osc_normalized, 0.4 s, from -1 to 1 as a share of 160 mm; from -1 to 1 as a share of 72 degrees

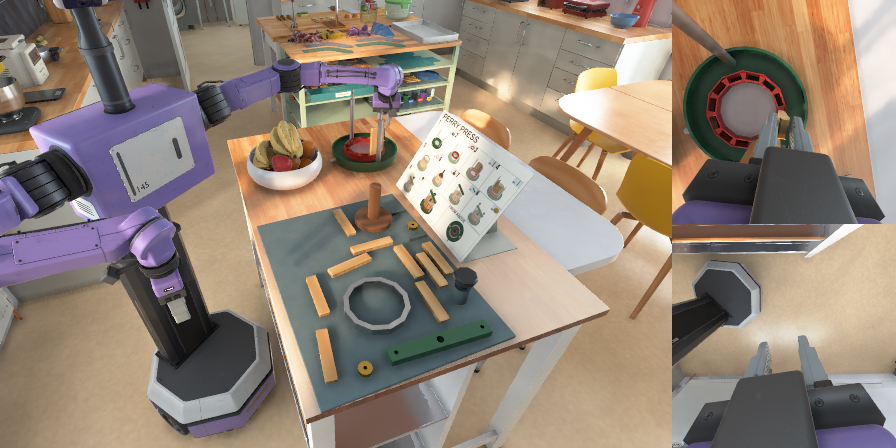R 386 -215 1031, 0 0 -100, 87 -49 0, 38. L 383 779 1056, -18 34 -92, 88 48 0, 20. Base. Camera 938 -472 1674, -41 66 -64, 85 52 -1

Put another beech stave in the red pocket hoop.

[0.000, 0.000, 0.000, 0.000, 0.000, 0.000, 0.20, 0.012, -0.069, 0.342, -0.018, -0.010, -0.028, 0.57, 0.000, 0.000, 0.000]
